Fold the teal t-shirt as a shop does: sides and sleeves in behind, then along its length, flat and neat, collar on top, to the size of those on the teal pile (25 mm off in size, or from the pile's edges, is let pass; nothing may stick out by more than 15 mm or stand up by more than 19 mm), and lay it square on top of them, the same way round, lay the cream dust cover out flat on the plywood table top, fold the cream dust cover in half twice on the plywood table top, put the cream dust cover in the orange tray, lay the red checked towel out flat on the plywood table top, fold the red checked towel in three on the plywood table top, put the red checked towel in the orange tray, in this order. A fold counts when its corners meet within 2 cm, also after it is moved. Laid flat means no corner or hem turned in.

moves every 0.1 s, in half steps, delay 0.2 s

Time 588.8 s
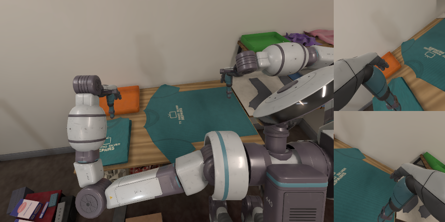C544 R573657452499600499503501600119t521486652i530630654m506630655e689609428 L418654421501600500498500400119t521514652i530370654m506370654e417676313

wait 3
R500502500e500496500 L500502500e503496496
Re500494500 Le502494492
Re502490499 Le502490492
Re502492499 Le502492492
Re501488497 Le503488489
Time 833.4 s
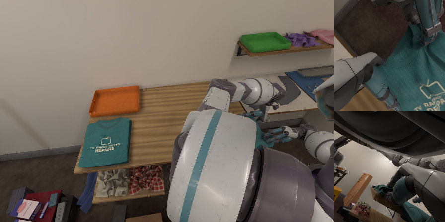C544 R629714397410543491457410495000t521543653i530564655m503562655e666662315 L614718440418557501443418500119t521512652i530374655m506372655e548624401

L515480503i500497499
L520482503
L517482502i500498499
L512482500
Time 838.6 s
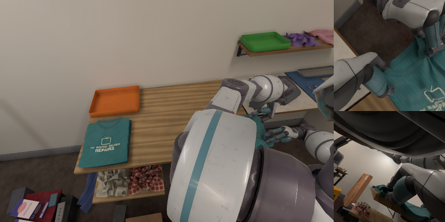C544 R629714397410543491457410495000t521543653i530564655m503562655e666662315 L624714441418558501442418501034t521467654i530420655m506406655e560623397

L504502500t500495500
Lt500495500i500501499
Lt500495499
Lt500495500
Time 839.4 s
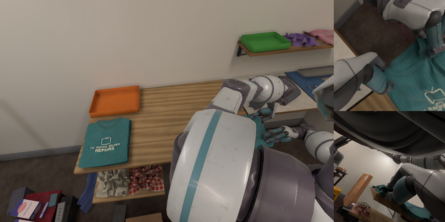C544 R629714397410543491457410495000t521543653i530564655m503562655e666662315 L625715441418558501442418501022t522458654i530424655m506406655e561623396

Lt499494499
Lt499493499
Lt500493499
hold
Lt500496499i500503500m500502500
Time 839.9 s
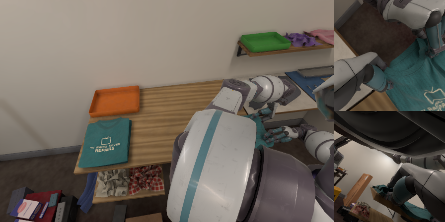C544 R629714397410543491457410495000t521543653i530564655m503562655e666662315 L625715441418558501442418501018t521453654i530423655m506406655e561623396

Lt502482493i500513496m500508498
Lt504469486i499522492m500512497
Lt505461481i499527489m500514496
Lm500509497
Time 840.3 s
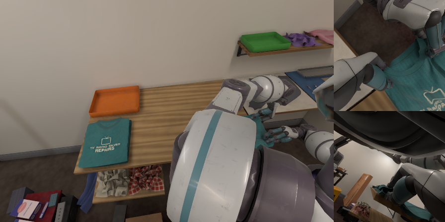C544 R629714397410543491457410495000t521543653i530564655m503562655e666662315 L625715441418558501442418501010t522449653i530424655m506413653e561623396

Lm500505499
Li499527489
Lt505463481
Lt504464482
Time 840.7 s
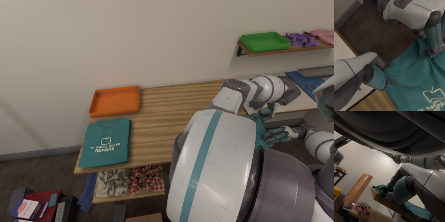C544 R629714397410543491457410495000t521543653i530564655m503562655e666662315 L624715441418557501443418501005t522447653i532424655m506420652e561623396

Lt503468485i495524491m500501499
L500504500498500501500t502472488i494521493m501500500
Lt502476490i495518494m500499500
Lt503479492i497517494m500499501
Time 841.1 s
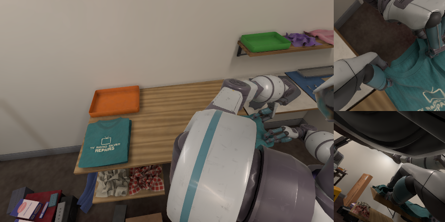C544 R629714397410543491457410495000t521543653i530564655m503562655e666662315 L625714441418557500443418501005t521447653i532425655m506419652e562623396

Lt504478492i498518494
Lt504477491
Lt504476490i499519493m500501499
Lt505475490i499520493m500502499
Lt505474489i500521492
Lt505473489
